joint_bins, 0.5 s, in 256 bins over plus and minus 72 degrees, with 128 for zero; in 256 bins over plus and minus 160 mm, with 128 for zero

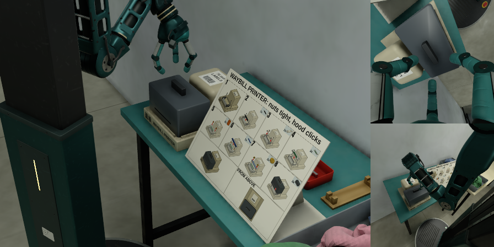R joints 0 -7 132 -44 -110 -115, 334 -71 233, 7 -1 -100, -10 100 -1, 64, tips 0 -38 152, 39 23 153, -32 19 152. Torso joints 828. Base. Camera -841 -956 994, 68 49 -55, 59 -81 0

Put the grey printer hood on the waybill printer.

113 112 148 120 128 142 107 128 128 128 123 125 128 128 128 128 128 128 128 128
